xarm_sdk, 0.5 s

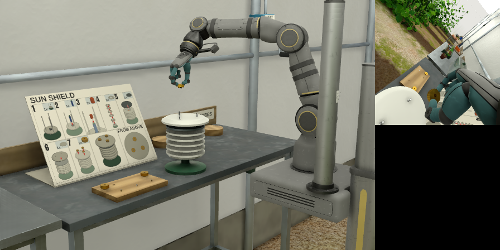R 432 236 1128, 0 5 -100, 1 100 5, 11, tips 14 22 91, 15 54 92, 5 38 53. Base. Camera -687 1350 1355, 68 -70 -22, -72 -70 0
arm.set_servo_cartesian([431.7, 236.0, 1128.1, 177.2, -0.2, 179.5])
arm.set_gripper_position(117)
arm.move_thumb(14.5, 22.3, 91.0)
arm.move_index(15.0, 54.3, 91.9)
arm.move_middle(5.2, 37.8, 53.0)
base.move(0.0, 0.0, 0.0)

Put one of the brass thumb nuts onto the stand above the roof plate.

arm.set_servo_cartesian([463.5, 206.4, 1075.3, 179.1, -0.2, 199.4])
arm.set_gripper_position(0)
arm.move_thumb(15.2, 28.8, 88.1)
arm.move_index(16.1, 47.3, 89.1)
arm.move_middle(5.2, 37.8, 52.9)
base.move(0.1, -0.1, 0.0)
